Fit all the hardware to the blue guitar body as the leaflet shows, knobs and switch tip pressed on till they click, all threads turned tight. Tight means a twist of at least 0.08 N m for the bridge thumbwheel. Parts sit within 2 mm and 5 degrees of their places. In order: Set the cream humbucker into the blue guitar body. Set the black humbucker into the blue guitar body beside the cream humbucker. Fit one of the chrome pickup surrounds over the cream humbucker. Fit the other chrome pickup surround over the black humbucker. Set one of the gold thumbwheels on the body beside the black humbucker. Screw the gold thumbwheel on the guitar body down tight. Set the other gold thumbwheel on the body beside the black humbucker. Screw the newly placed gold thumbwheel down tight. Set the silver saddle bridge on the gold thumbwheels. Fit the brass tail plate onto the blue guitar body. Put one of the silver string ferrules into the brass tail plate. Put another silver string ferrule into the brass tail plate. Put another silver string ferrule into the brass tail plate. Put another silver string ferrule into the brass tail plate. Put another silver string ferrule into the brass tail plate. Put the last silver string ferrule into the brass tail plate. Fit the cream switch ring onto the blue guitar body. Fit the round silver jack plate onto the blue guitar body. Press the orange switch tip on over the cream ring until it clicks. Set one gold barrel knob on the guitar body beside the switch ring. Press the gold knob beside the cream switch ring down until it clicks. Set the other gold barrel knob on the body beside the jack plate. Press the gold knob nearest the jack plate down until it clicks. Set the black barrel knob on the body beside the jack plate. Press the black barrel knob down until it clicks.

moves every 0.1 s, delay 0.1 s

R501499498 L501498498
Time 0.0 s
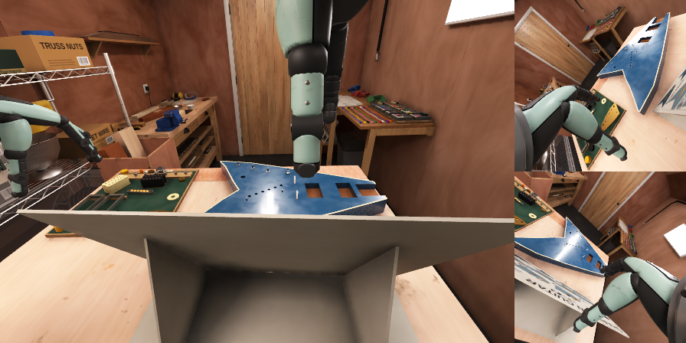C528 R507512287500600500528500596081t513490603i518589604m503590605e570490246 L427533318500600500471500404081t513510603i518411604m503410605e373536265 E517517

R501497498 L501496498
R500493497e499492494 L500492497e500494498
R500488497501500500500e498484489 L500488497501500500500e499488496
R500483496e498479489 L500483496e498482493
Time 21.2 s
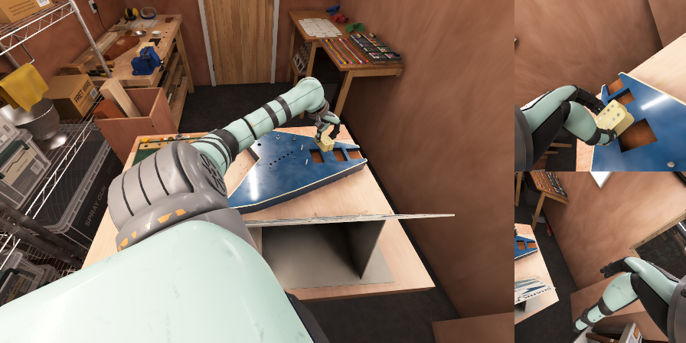C549 R569508281500600500587500550081t513490603i518589604m503590605e569479198 L560623394499600499405499470033t512487604i519442605m505441606e481591349 E560549

L531503498501514499500
L522510498501511500500
L514515498500507500500
L506514498
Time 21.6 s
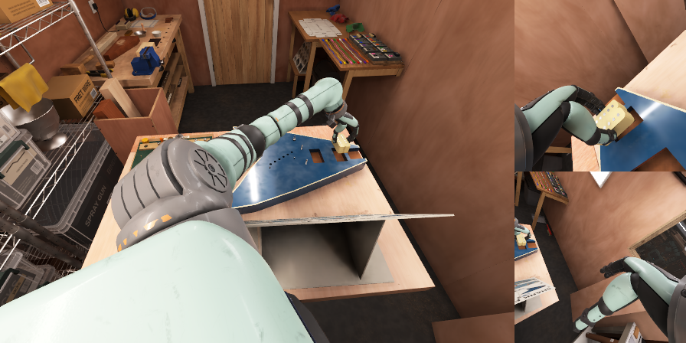C549 R569508281500600500587500550081t513490603i518589604m503590605e569479198 L572627394499600500401499489033t512487604i519442605m505441606e494589348 E560549

L501510498
L499504498
L499499498501500500500
hold
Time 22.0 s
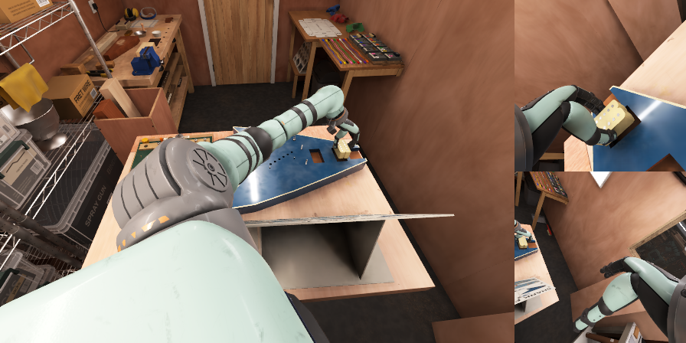C549 R569508281500600500587500550081t513490603i518589604m503590605e569479198 L574632394500600499400500491033t512487604i519442605m505441606e495590347 E560549

hold
hold
hold
L499498498t503478495m500511495
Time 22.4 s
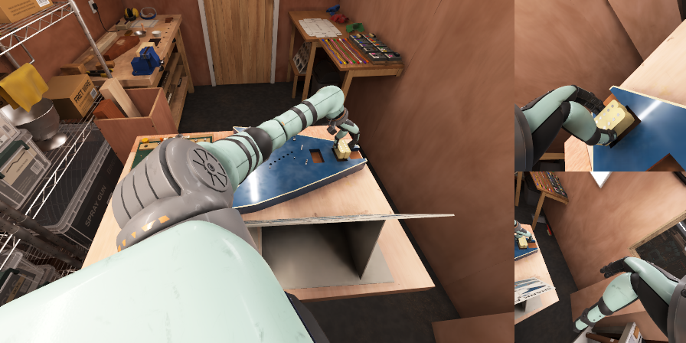C549 R569508281500600500587500550081t513490603i518589604m503590605e569479198 L574632394500600500400500491033t512487604i519442605m505441606e495590347 E560549

hold
hold
L498497498
L498498496500499500500
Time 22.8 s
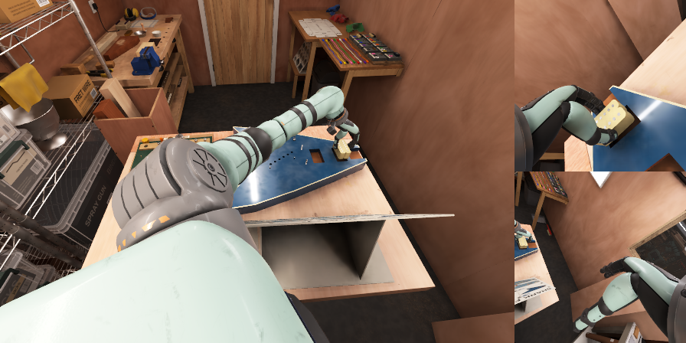C549 R569508281500600500587500550081t513490603i518589604m503590605e569479198 L573632394500600500400500491033t513487605i519442605m506442605e495590347 E560549

L498500495500498500500
L498500496
L499499498
L500499498
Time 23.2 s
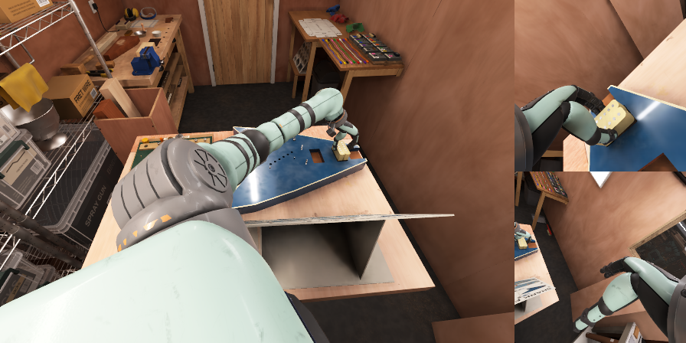C549 R569508281500600500587500550081t513490603i518589604m503590605e569479198 L573633393500600500401500489033t513487605i519442605m506442605e493591347 E560549

L500500498
L499500498
L499500498
L499501498
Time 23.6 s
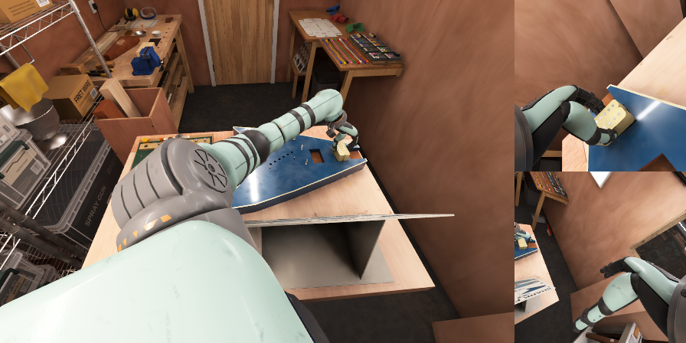C549 R569508281500600500587500550081t513490603i518589604m503590605e569479198 L573634393500600500401500489033t513487605i519442605m506442605e493592346 E560549

L499502498
L499502499
L499502499
L499502498
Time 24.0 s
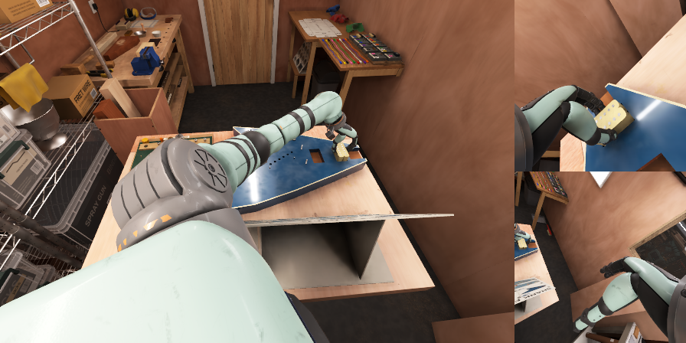C549 R569508281500600500587500550081t513490603i518589604m503590605e569479198 L573636393500600500401500489033t512487605i519442605m506442605e494592346 E560549

L499502498
L499502499
L499502499
L499501498
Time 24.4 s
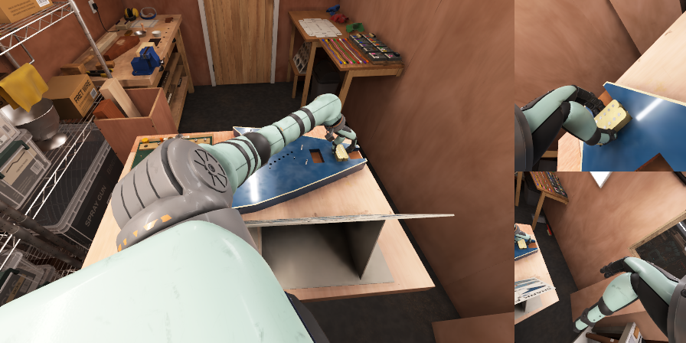C549 R569508281500600500587500550081t513490603i518589604m503590605e569479198 L573638393500600500401500489033t512487604i519442605m506442605e494592346 E560549

hold
hold
Lt501484497i500508498m499508498
L499496498t500494499i500503499m500503499
L499494498t500501500i500499500m500499500
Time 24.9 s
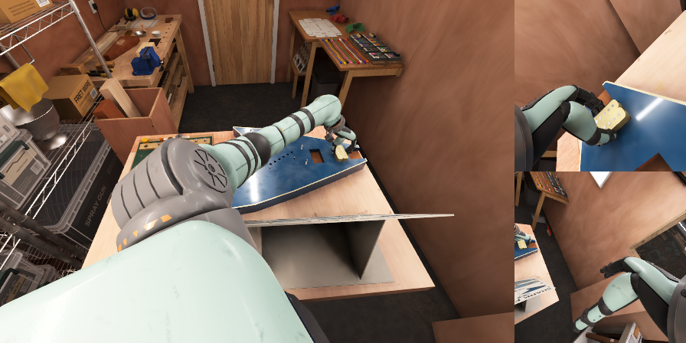C549 R569508281500600500587500550081t513490603i518589604m503590605e569479198 L573638393500600500401500489034t512487604i520441605m505441605e494593346 E560549

L499490499t500501500i499499500
L499486499t500502500i499498500m500498500
L498483498t500502500i500498500m500498500
L487480498500496500500t501505500i500493500m500493500
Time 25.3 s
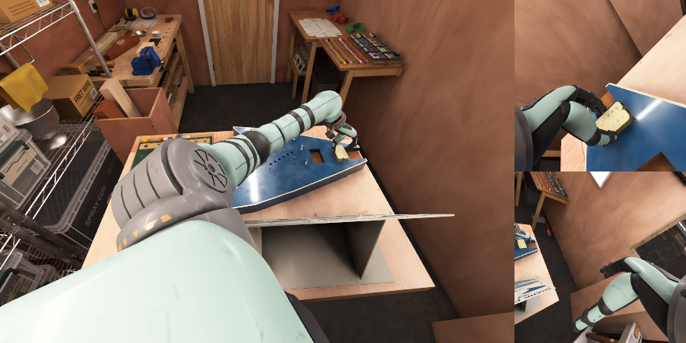C549 R569508281500600500587500550081t513490603i518589604m503590605e569479198 L572633393500600500401500489038t512489604i519439605m506439605e493591347 E560549

L472480500500491500500t501507500i501489500m500489500
L458486501500487500500t501504500m500490500
L449493501500484500500
L446497501500483500500i500497500e449508494
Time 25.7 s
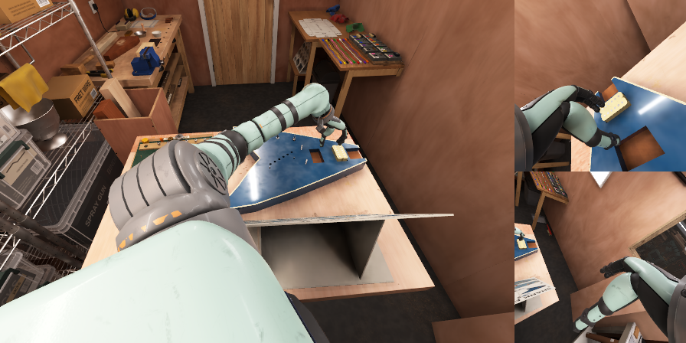C549 R569508281500600500587500550081t513490603i518589604m503590605e569479198 L556627394500600501404500471054t513495605i520429605m506428605e474594348 E560549

L445498502499483500500
L446498502499483500500
L447498502500483500500
L447498502500483500500
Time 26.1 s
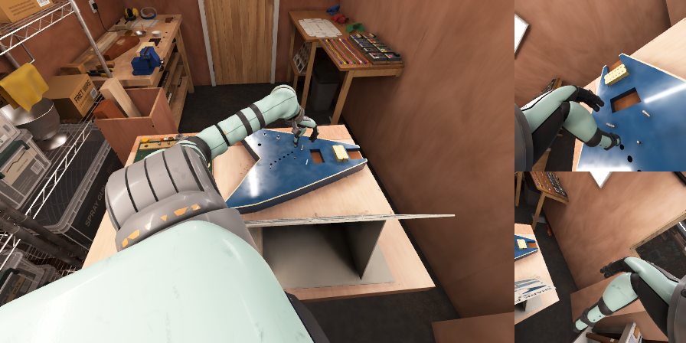C549 R569508281500600500587500550081t513490603i518589604m503590605e570479198 L532627395500600500415500447055t513495604i520427605m506427605e452595344 E560549

L446498501500483500500e459498484
L445498502500483501500e463498482
L446498502499483501500e466497481
L446498502499483501500e468497479
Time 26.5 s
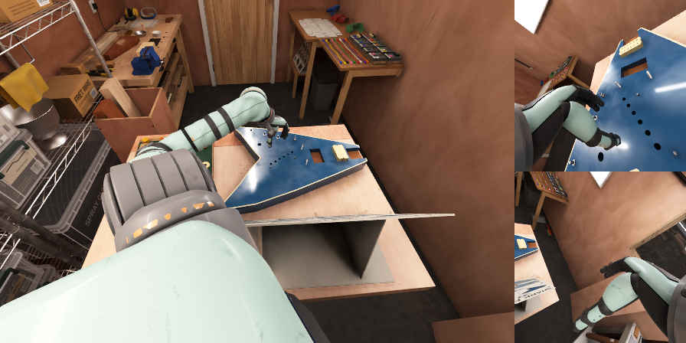C549 R569508281500600500587500550081t513490603i518589604m503590605e570479198 L509627396500600500432500427055t513495604i520427605m506427605e435593336 E560549

L446499501500483501500
L446499502500482501500
L447500502500482500500
L446500502500483500500
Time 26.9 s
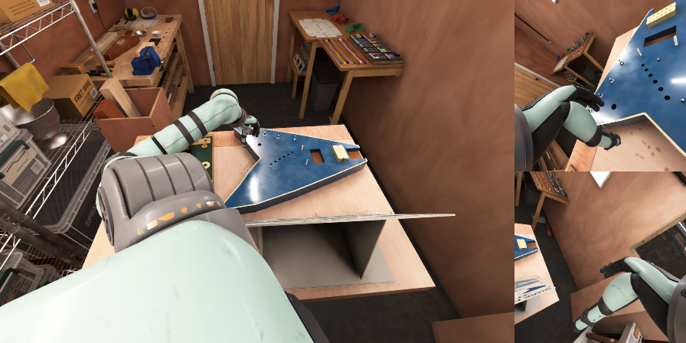C549 R569508281500600500587500550081t513490603i518589604m503590605e570479198 L485627398501600500453500412055t513495604i520427605m506427605e422592325 E560549

L446500502500483501500
L446500502500483501500
L446500502500483501500
L447500501500483501500e489501480
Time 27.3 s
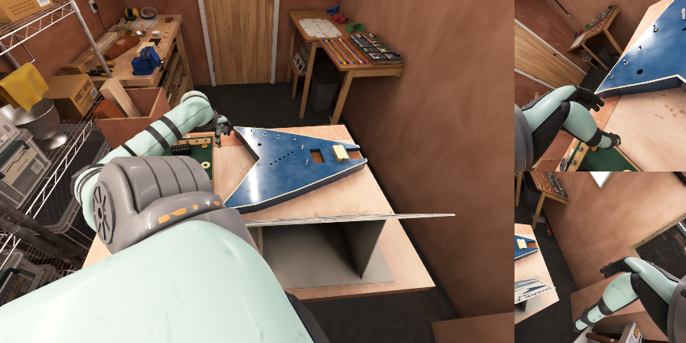C549 R569508281500600500587500550081t513490603i518589604m503590605e570479198 L462627399501600500477500403055t513495604i520427605m506427605e414590316 E560549

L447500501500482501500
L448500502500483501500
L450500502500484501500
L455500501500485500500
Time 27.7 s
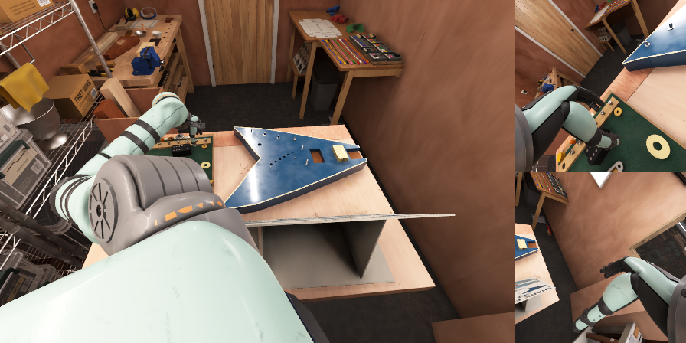C549 R569508281500600500587500550081t513490603i518589604m503590605e570479198 L438628400500600499503499400055t513495604i520427605m506427605e411590309 E560549

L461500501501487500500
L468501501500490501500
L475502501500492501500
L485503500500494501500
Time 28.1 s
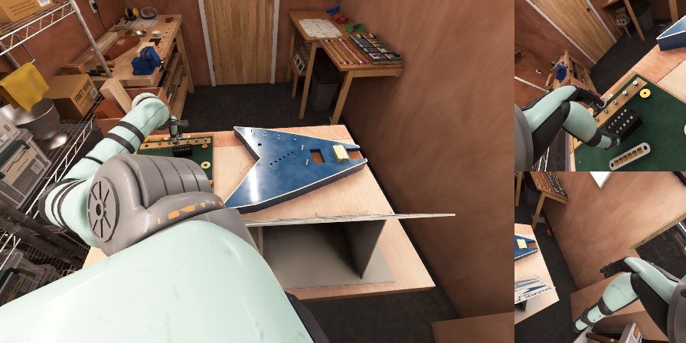C549 R569508281500600500587500550081t513490603i518589604m503590605e570479198 L424629401501600500519499402055t513495604i520427605m506427605e409589306 E560549

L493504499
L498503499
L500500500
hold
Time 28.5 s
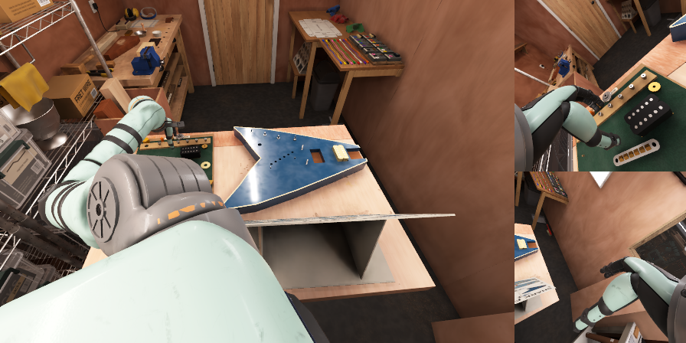C549 R569508281500600500587500550081t513490603i518589604m503590605e570479198 L421631401500600499521499402055t513495604i520427605m506427605e409590306 E560549

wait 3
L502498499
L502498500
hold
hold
